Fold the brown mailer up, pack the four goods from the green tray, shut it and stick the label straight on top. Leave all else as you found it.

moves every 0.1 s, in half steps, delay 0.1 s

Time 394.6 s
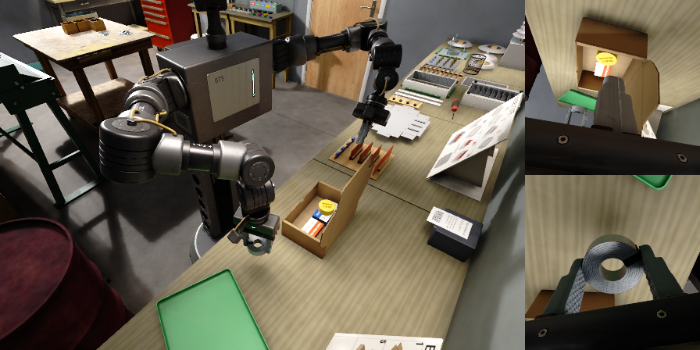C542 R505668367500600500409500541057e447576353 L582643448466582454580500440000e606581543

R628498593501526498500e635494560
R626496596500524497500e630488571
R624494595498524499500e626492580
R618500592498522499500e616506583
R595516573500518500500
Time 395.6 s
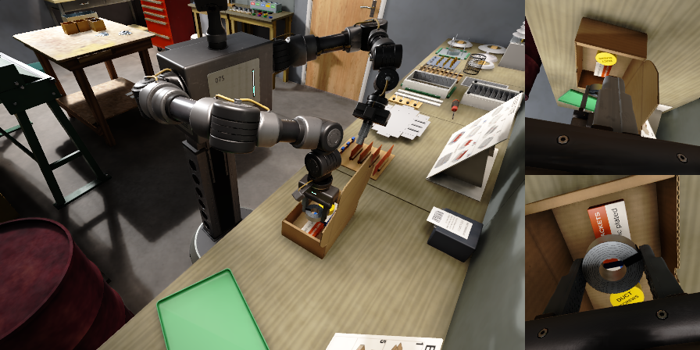C542 R539672393500600500421500561057e485580376 L582643448466582454580500440000e606581543

hold
R500524500 L497482459491502508510
R497548497 L492462416482502516519
R495568496 L489446382475502521500e505502437
R498566493 L491442373474500522521
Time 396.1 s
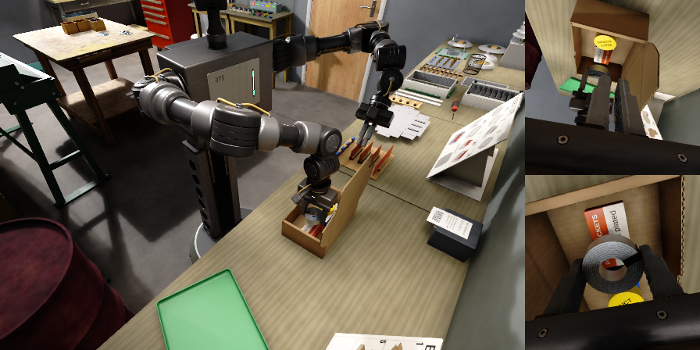C542 R539680393500600500421500561057e486585376 L581638436459574447579501439019e607581536

R498554496 L491442373472500521500
R499538502500498500513 L488446379472500521500
R499518502 L479472400480500515500
R499502502 L471502422487500510500
R500464500 L466526441
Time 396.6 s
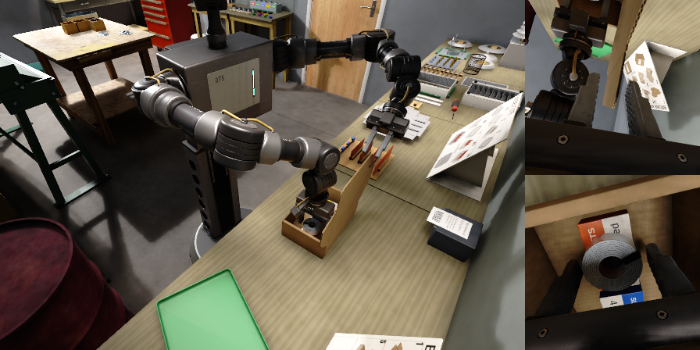C542 R539688393500600500420500560070e487591376 L578629410449558436579501438029e607586519

R498426499 L467532455499500502471
R497392495503500497500 L478522474500498500500
R487380487509496492500e452418471 L489510491
R465386464522488482500
R446406440539480472497
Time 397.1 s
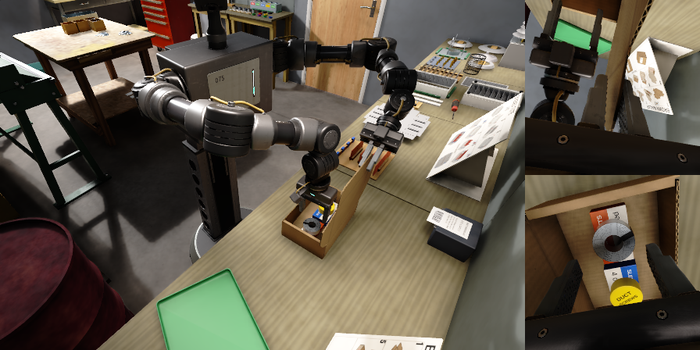C542 R537666390505600505419501558070e478576370 L573634404449557435579502439003e606589513

R428426417552476462500
R423438408558474457500 L494500498497502495500
R420440405560472456500 L484502507481502476500e506498528
R430440406556472458500 L469506521463500451500e508502550
R466442402548476464500 L462510531446498430500e509514564
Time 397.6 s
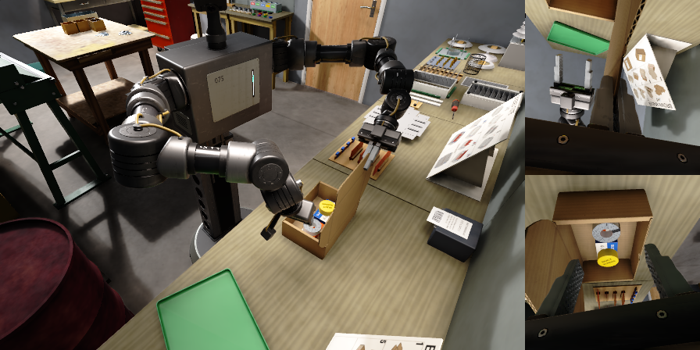C542 R520650369529582550409507541067e438580350 L571634405457556429578484439002e607589518

R512450398539482472500 L466512529438500421500
R566460401524488483500e632484539 L479514519437500419500
R599476411509496492500e666496559 L490514510437500419500
R608490439e661522566 L492516506439500423500
R596504465e634558564 L492516506440500428500
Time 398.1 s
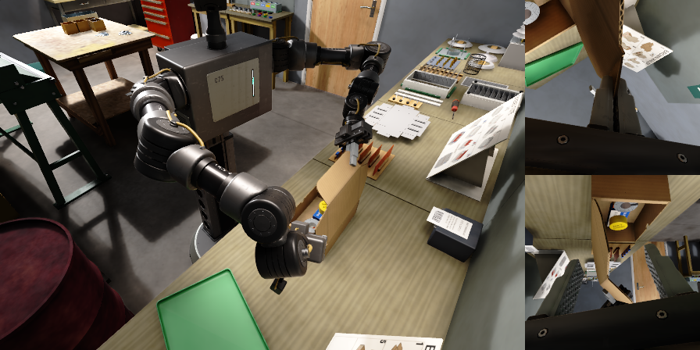C542 R533642348535567566407513535067e462581359 L566636410487533407545418465002e608603529

R573520493 L492518504442500429500
R553536518 L494518501442500429500
R534538528500500500500 L498518499444500430500
R518524520 L501518498447498433500
L501514498456498446500e471570491
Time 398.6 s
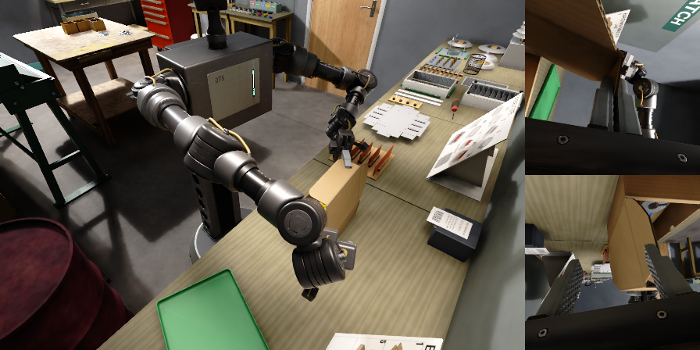C542 R544647350534567566407513535067e475590366 L565640410494494400492401506002e601631532

L501508498474498468500
R502500501 L503500497502498504500
L508490494531498541500
L512482489552500566510
L514480486560500575500e540378492
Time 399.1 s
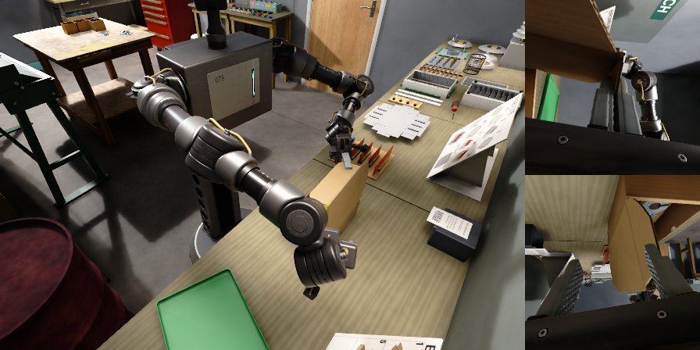C542 R544647351534567566407513535067e475590366 L566640410495500400501400500007e602628532

L516478487558500574518e537360484
L518476510548498561500
L517472545532498542514
R499498502 L518464579524500530500
L522452593524502530514
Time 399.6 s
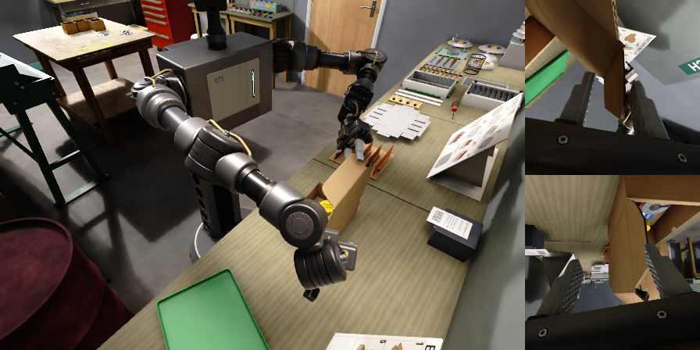C542 R544648350534567566407513535067e475590366 L569634415489530405542415468039e608603537

L538450586533504538500
L555462571543506546506
L575490544551512545500e495440525
L589524514552518540505e503456468
L597548492552522535500
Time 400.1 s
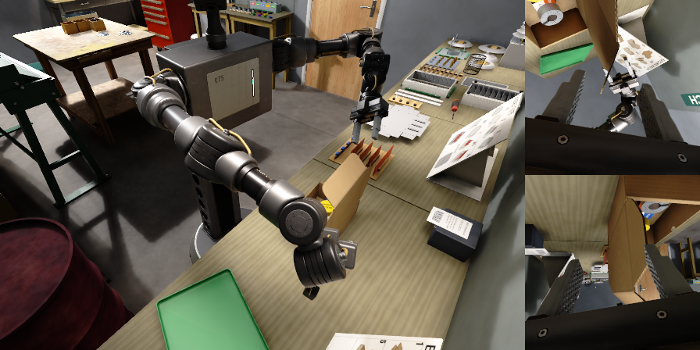C542 R544647350534567566407513535067e475590366 L583628429470553421562447442063e606588548

L601558482550522531504
L584560476545522527500
L564562473539520525500
L528560466527514517500
L492556462515506507500
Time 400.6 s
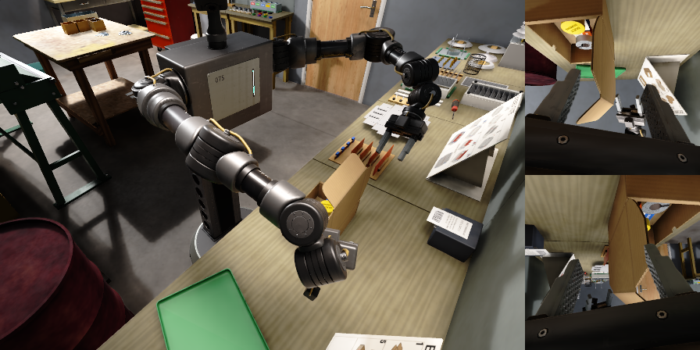C542 R544648350534567566407513535067e475590366 L601643423445566449558486420067e607584519

L476544470
L480524483
hold
hold
hold
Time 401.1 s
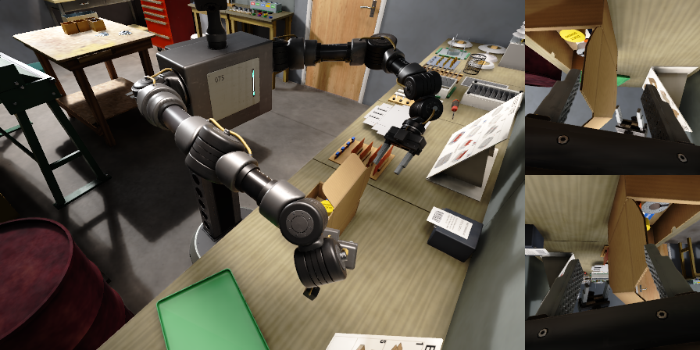C542 R544647350534567566407513535067e475590366 L598648420445567450558487419067e606587514

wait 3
L500498500
hold
hold
L498500499
hold
R500502500 L500502497
R502508501500502500500 L496508489
R502514504 L492514481
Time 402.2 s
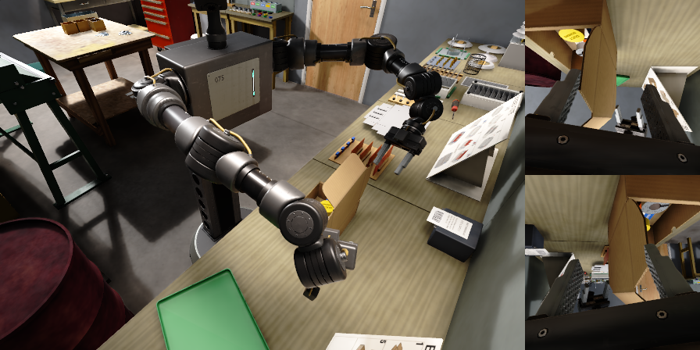C542 R544648350534567566407513535067e475591366 L598648419445567450558487419067e606587513

R504514508 L487514479
R503512513500502500500 L484510484
R493508521 L477506499
R480504528 L470504514
R473504540 L457506521
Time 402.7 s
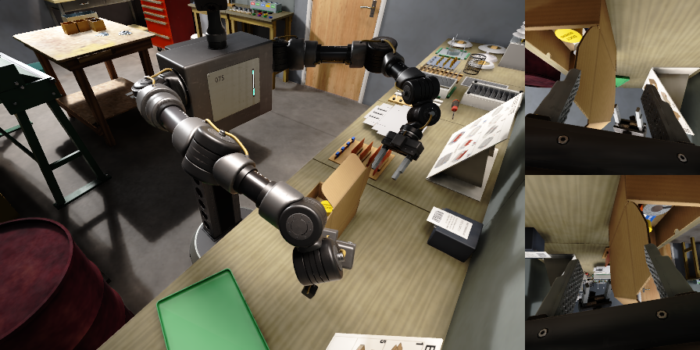C542 R543650353535567565408513537067e471589363 L594650418445567450558487419067e606589512

R472506547 L448506519
R475506555 L440506513e506506531
R483506561 L437506505
R493504565502500501500 L437506492
R505502563 L442506483
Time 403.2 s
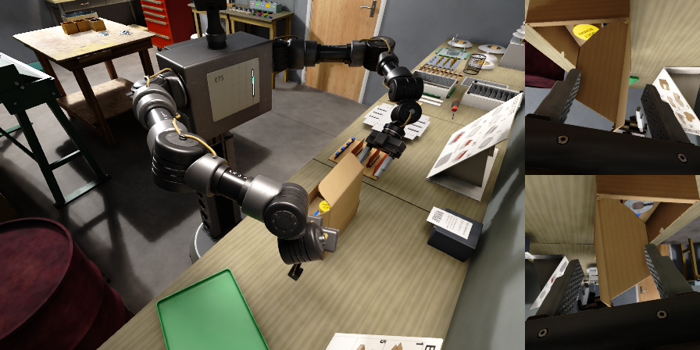C542 R538652365535567565408513536067e457588355 L581651420445567450558487419067e607591518

R517500561 L446502471
R522500552500500497481 L455502470497500497482
R512502533492500488500 L472500480490500490500
R499506514483500476480 L484504497482500478481
R479514513477500468500 L482514516476500470500
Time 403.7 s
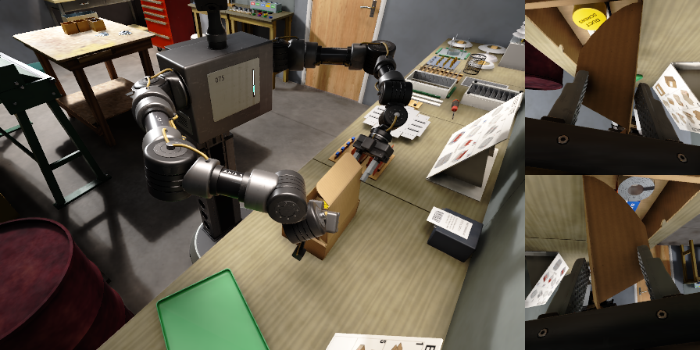C542 R541652375539568562409521535047e452591353 L573652415449568447556479420047e607593516

R467524522474500466500 L468524526474500466500
R460532529472500464500 L462534531472500464500e506520546
R462540531472500464504 L460540529472500464504
R467544527472500464500 L466546526471500466500
R471546523476500467500 L472544521474500468500
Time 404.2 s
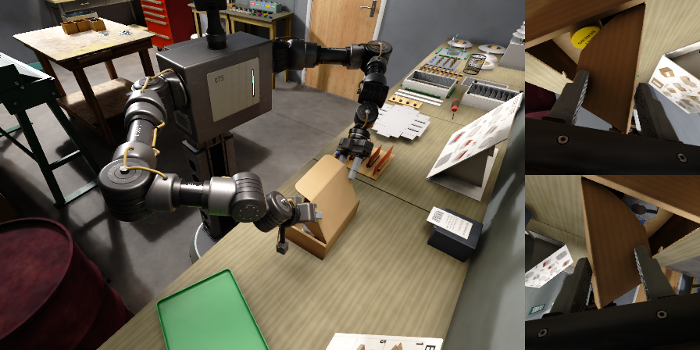C542 R533660381558566547419552527051e430601348 L565660421468566432546448428052e608598526

R480532512482500478500 L486534517482500478500
R486518501492500488500 L504516514492498491500
L534496510505490509500
L557482506516478528516
L572472492526464547500
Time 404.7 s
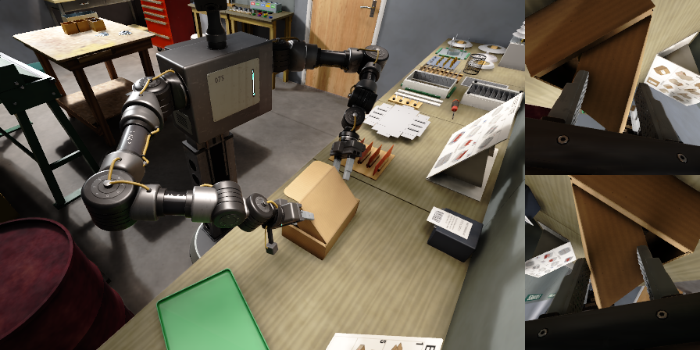C542 R530664382565563542425563522052e423606347 L568662424474564428548444433051e608602531

L572472476531454560535
L559474460536450566500e502474457
L544480450539448569527
L525492445541444573500
L508508447543442574500
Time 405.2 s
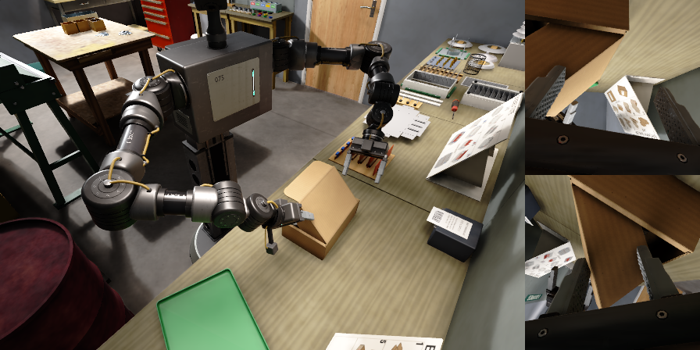C542 R530664382565563542425563522052e423606347 L580657416467568435588498453097e608597523

L487526450541442576500
L474540453540442574500
L463550454541444573500e484554448
L462550458538448567500e484554450
L463546472526464547500
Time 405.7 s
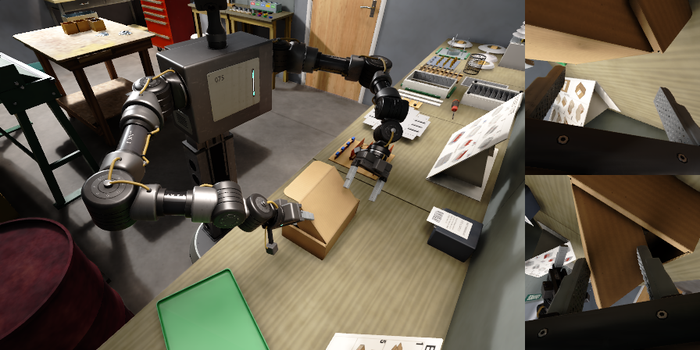C542 R530664382565563542425563522052e423606347 L575666405455566440581559503097e605608509

L470542489512480523500
L483526499503494505500
L492510501
hold
L499500502500500500500
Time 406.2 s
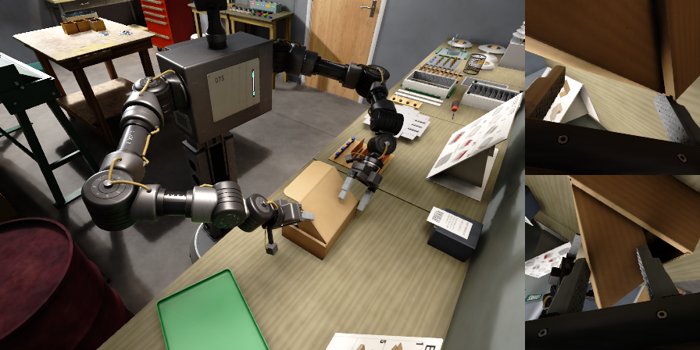C542 R530664381565563542425563522052e423606347 L571672403453564440574566514097e603613507

R500500500500500500497
R485492490500502503500 L497500503498502499500
R462480474499502507482 L493502505495506496500
R434480482503510528500 L491502508494510492500
R415494512504522558483 L491502508492512491500
R408506549505530582500 L492504509492512488500
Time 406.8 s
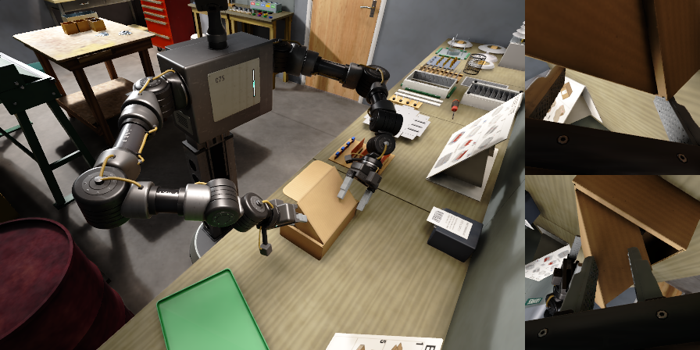C542 R520662379557572539418549528020e419600347 L569672404452564440577564508097e604613508

R408512564505534595487e586420503 L498506509490512490500
R415514575502536598500e617424516 L500506510490512490500
R423510584501536597495 L498506509492512491500
R455510592495530581500 L495504506495508491500
R501500597490520556500e656454553
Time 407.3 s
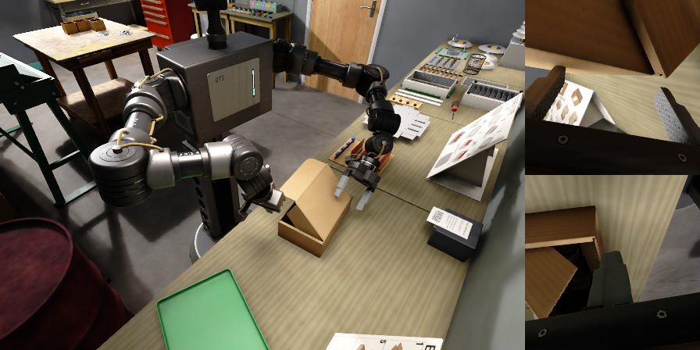C542 R502664395508594533414490551000e444585351 L569673406452564440581558497097e604613510

R544500598485510531500e656454569
R566500596482504516500
R574502592482502509500
R577500589484500507500e626474596
R575500585484500507500e615464605
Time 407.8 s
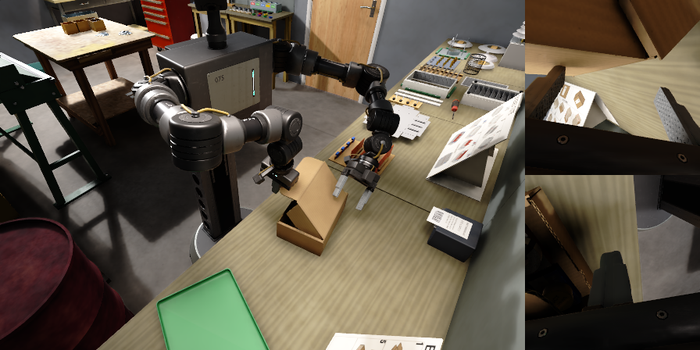C542 R513664417490597520422479559000e477578369 L569673406453564440582557496097e604613509

R572500583482500506500e606466613
R561500558487500503500
R547500521 L497502500498502499500
R532510490497500497500 L496504502498502499503
R522528479497500497500 L493508499501502498503
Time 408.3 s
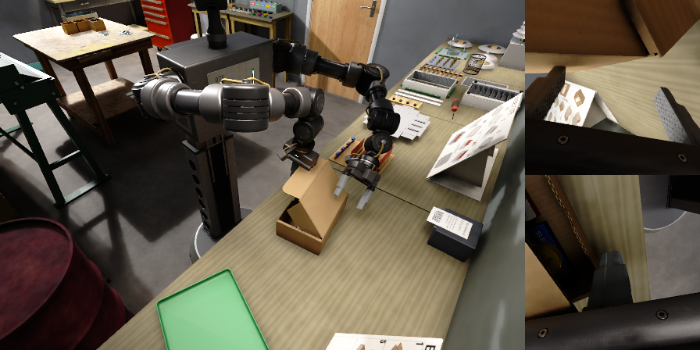C542 R527664430487599510423484561000e492574386 L569672406453563439582557496096e604613510

R522540477494500492500 L494510501503502500503
R524546474490500490500
R529538472489500485500 L496508499504502501500
R531534469487502484500 L496506499504500501500
R534530466487502484500
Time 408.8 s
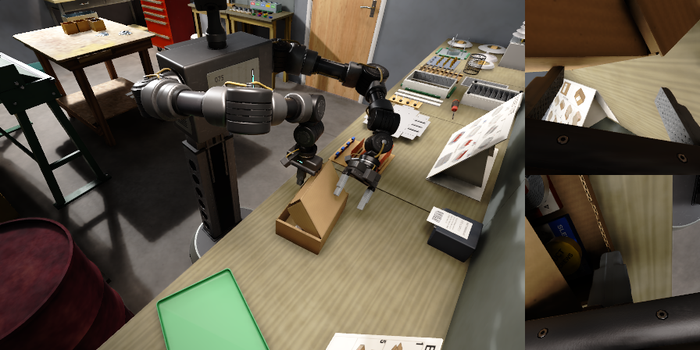C542 R533671426499600501421498561000e493577386 L569672406452563439581558497099e604613509

R533526463487502487500 L497504497503498500500
R528520469491502492500 L496508502498504496500
R517510480495502496500 L492510506493514489500
R505504491 L487516515488522480500
R498502496 L485522524486528476500
